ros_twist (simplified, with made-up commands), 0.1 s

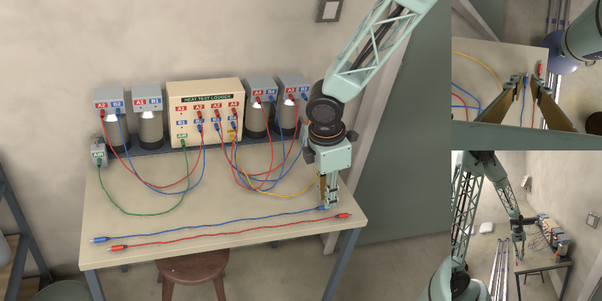R 281 -377 52, -23 1 -97, 3 100 0, 24. Base. Camera 772 299 847, -20 -75 -63, -97 22 4

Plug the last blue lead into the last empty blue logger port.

twist: {linear: {x: 0.039, y: 0.001, z: -0.061}, angular: {x: 0.00, y: 0.00, z: 0.00}}
gripper: {position: 0.024}
cmd_vel: {linear: {x: 0.000, y: 0.000}, angular: {z: 0.00}}
